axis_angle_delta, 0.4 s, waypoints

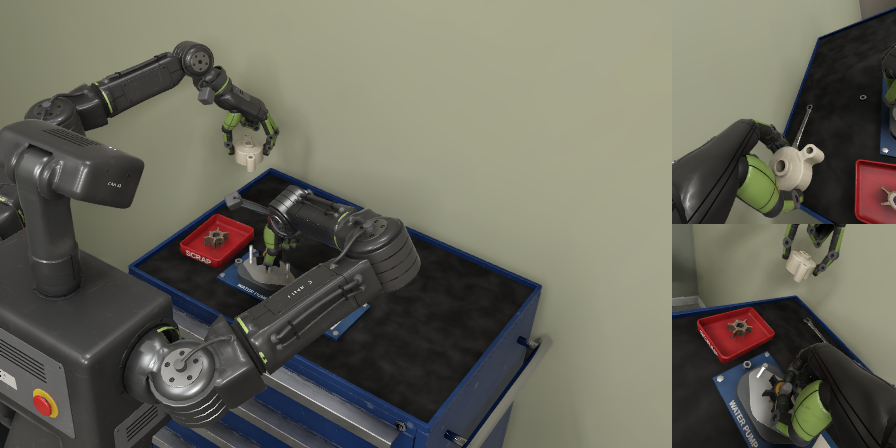R 511 -2 1025, -10 16 -98, 88 48 -1, 6, tips 17 32 106, 18 63 107, 7 44 75, -10 40 66, -21 39 60. L 668 168 1126, 0 -1 -100, -69 73 -1, 54, tips 15 -13 124, 23 -81 125, 6 -82 125, -10 -43 56, -22 -42 51. Base. Camera -595 -804 2111, 69 41 -59, 55 -84 6

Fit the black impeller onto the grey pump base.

right position: -0.1 -0.1 -1.8; rotation: -0.46 0.88 0.07 0.2; gripper: 0.7; thumb: 0.0 -0.1 0.0; index: 0.0 0.0 0.0; middle: 0.0 0.0 0.0; ring: 0.0 0.0 0.0; little: 0.0 0.0 0.0
left position: 0.0 0.0 0.0; gripper: 3.9; thumb: 0.1 -2.2 -0.4; index: -0.2 1.2 -0.2; middle: 0.1 1.1 -0.2; ring: 0.0 0.0 0.0; little: 0.1 0.1 0.1
base: 0.0 0.0 0.0
